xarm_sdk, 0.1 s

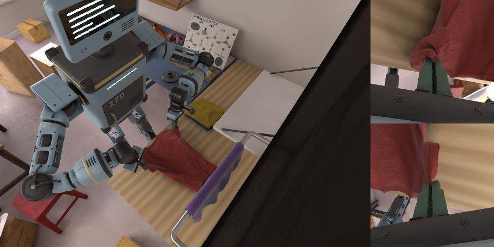R 343 -169 911, -1 25 -97, 30 -92 -24, 4. L 322 101 912, 2 -30 -95, 19 -94 30, 3. Base. Camera 813 -345 1854, -39 43 -81, 77 63 -4
right.set_servo_cartesian([343.0, -169.2, 910.6, -165.9, -3.8, 17.0])
right.set_gripper_position(27)
left.set_servo_cartesian([322.0, 100.8, 911.8, 162.7, 2.0, 10.8])
left.set_gripper_position(26)
base.move(0.0, 0.0, 0.0)

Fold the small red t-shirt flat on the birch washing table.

right.set_servo_cartesian([341.3, -171.6, 912.0, -165.0, -3.7, 15.6])
right.set_gripper_position(4)
left.set_servo_cartesian([322.3, 107.2, 913.6, 161.2, 1.3, 8.4])
left.set_gripper_position(4)
